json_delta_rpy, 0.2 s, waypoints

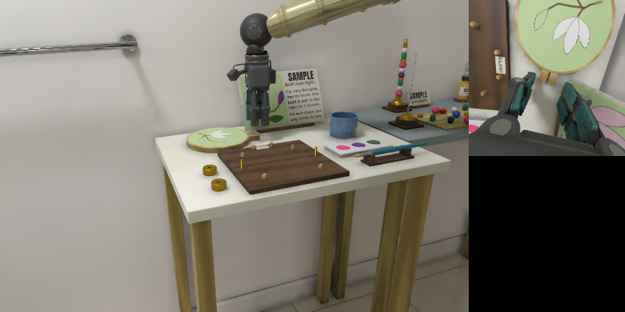R 890 -321 66, 0 0 -100, 79 -62 1, 52. Base. Camera 234 450 351, 65 -66 -37, -72 -69 -3

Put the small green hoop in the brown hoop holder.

{"arm": {"position": {"x": -0.5, "y": 0.7, "z": -11.5}, "grip": 0.41}, "base": {"forward": 0.1, "left": 0.0, "turn_left": 0.0}}
